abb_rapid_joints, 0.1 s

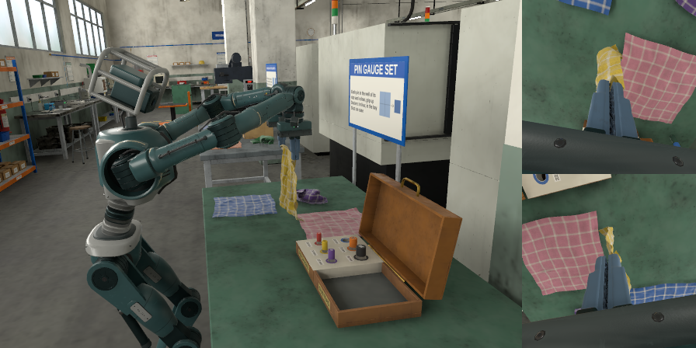R joints 111 11 -92 47 -76 105 -54, 581 -108 322, 0 0 -100, -100 -3 0, 1. L joints 116 13 -106 48 -65 100 -55, 580 130 323, -1 1 -100, 100 1 -1, 2. Torso joints 366. Base. Camera 285 -1464 634, 12 96 -26, 99 -14 -5
T_ROB_R: MoveAbsJ [110.5,11.0,-92.3,46.9,-76.1,104.6,-54.2], vmax, fine, tool0;
T_ROB_R: g_MoveTo 1.4;
T_ROB_L: MoveAbsJ [116.2,12.6,-106.4,48.3,-64.5,100.2,-55.2], vmax, fine, tool0;
T_ROB_L: g_MoveTo 2.3;
Set_torso [366.2];
Set_base [0.0,0.0,0.0];

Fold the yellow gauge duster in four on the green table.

T_ROB_R: MoveAbsJ [109.5,6.0,-93.1,36.1,-77.7,104.4,-60.5], vmax, fine, tool0;
T_ROB_R: g_MoveTo 0.0;
T_ROB_L: MoveAbsJ [114.1,8.1,-106.8,38.4,-65.8,101.1,-60.5], vmax, fine, tool0;
T_ROB_L: g_MoveTo 0.4;
Set_base [0.0,-0.2,0.0];
